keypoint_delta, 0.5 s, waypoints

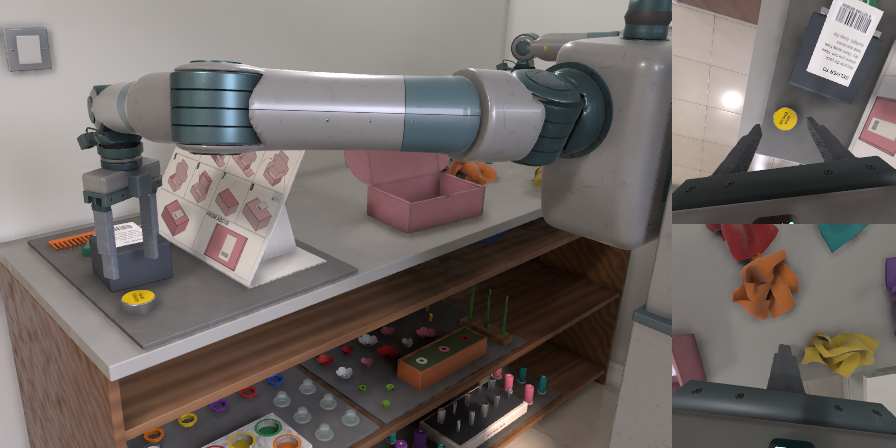R 516 408 1776, 0 100 0, 93 0 37, 0. L -337 444 990, 0 100 0, 44 0 90, 84. Base. Camera 1381, 1 35 94, 100 -2 0

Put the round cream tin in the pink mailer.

R500500500 L502571500 B500500500
